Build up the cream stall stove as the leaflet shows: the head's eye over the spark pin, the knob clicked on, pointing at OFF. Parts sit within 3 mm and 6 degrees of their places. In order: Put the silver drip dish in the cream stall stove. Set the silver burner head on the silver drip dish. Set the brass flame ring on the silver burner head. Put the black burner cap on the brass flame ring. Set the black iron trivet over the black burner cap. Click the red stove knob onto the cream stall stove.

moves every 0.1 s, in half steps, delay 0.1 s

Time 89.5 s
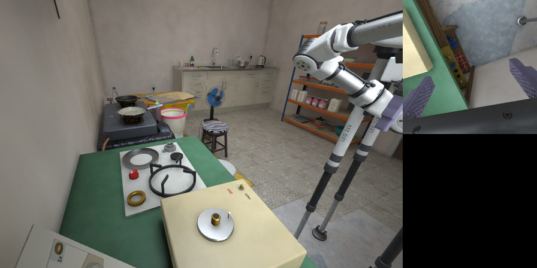C526 R611539341489599507596509526110e595505422

hold
B501498500
B504494500
B508488500
B512482500
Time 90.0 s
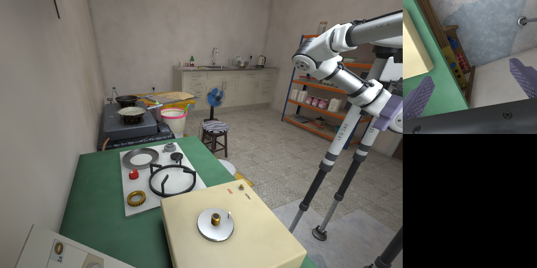C526 R607538343489599507596509526110e593505423

B516477500
B519472500
B522468500
B524464500
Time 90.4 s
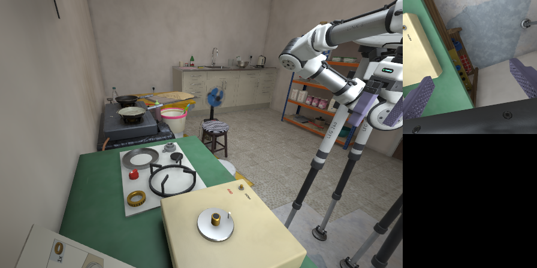C526 R596538349489599507596509526110e581505429

B526461500
B528458500
B529457500
B529457500
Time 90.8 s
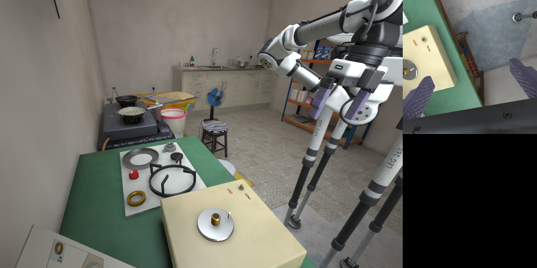C526 R577538359489599507596509526110e562505439

B528458500
B527459500
B526461500
B525464500
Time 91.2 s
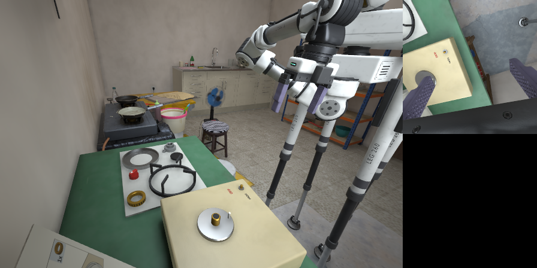C526 R559539369489599507596509526110e543505449

B522468500
B519473500
B515478500
B511483500
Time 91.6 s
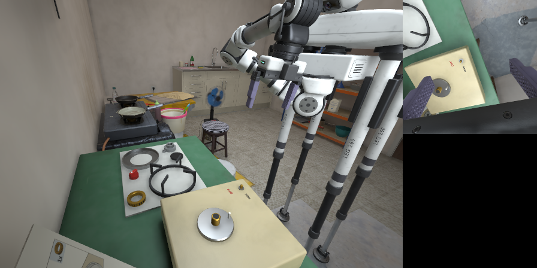C526 R545539376489599507596509526110e530505456

B508488500
B504494500
hold
hold
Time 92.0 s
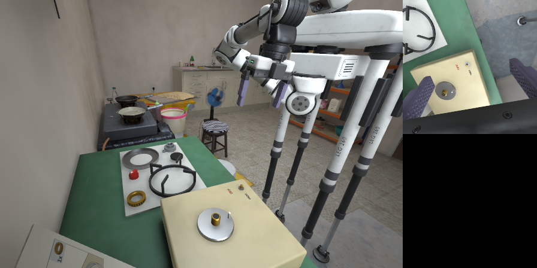C526 R542539377489599507596509526110e527505457

hold
hold
R491502505499498503500
R480504510500496504460
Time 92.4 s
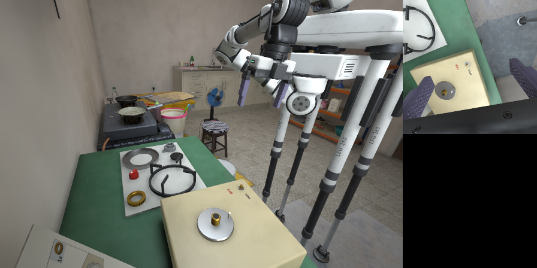C526 R541539378488599506596510527110e527505458

R465506520500490509460
R449510528500486513460
R431514540498480519500e518520558
R415516548501476524460e532514576
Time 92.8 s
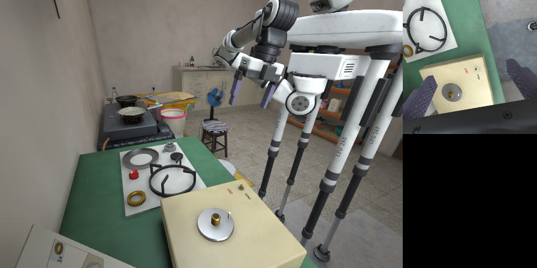C526 R529541385477597504590520538080e528510466

R407518552503472528460e542510582
R404520554504470529460e544516578
R402520554505470531467e537534573
R402520554507468532500e531548565
